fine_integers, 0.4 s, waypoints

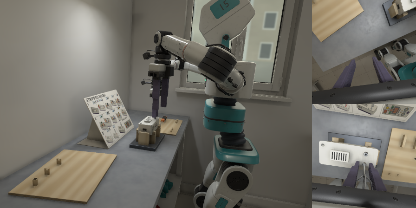R 425 -104 157, -1 0 -100, -4 -100 0, 30. L 324 317 308, 0 -1 -100, -31 -95 1, 55. Base. Camera 167 1175 486, 19 -96 -20, -98 -21 6
42546,-10381,15710,-31368,635,86,3033,32351,31679,30801,30925,-4981,-5,5475,0,0,0

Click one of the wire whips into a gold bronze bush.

42544,-10377,15686,-31354,642,88,4533,32341,31671,30799,30924,-4980,-4,5475,0,3,2
